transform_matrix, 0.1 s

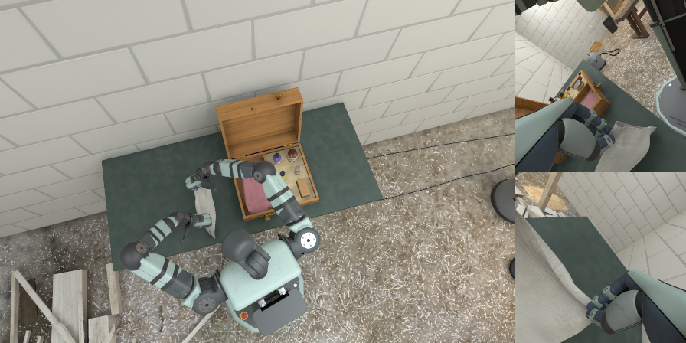R 555 78 968, 1 2 -100, 23 97 2, 0, tips 11 31 103, 17 36 103, 3 42 103, -11 38 102. L 364 106 977, 0 -1 -100, 23 97 -1, 0, tips 14 -32 103, 18 -44 104, 3 -37 105, -11 -38 102. Base. Camera -25 29 2484, 32 -16 -94, -48 -88 -1
right matrix: -0.973 0.232 0.014 0.555 0.232 0.973 0.019 0.078 -0.009 0.022 -1.000 0.968; gripper: 0.000; thumb: 0.011 0.031 0.103; index: 0.017 0.036 0.103; middle: 0.003 0.042 0.103; ring: -0.011 0.038 0.102
left matrix: -0.973 0.232 -0.001 0.364 0.232 0.973 -0.013 0.106 -0.002 -0.012 -1.000 0.977; gripper: 0.000; thumb: 0.014 -0.032 0.103; index: 0.018 -0.044 0.104; middle: 0.003 -0.037 0.105; ring: -0.011 -0.038 0.102
base: 0.000 0.000 0.000

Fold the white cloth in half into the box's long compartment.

right matrix: -0.973 0.231 0.012 0.556 0.232 0.973 0.019 0.063 -0.007 0.021 -1.000 1.013; thumb: 0.014 0.037 0.101; index: 0.017 0.031 0.101
left matrix: -0.971 0.240 -0.002 0.362 0.240 0.971 -0.014 0.093 -0.002 -0.014 -1.000 1.023; thumb: 0.013 -0.036 0.102; index: 0.017 -0.040 0.102; middle: 0.004 -0.034 0.104
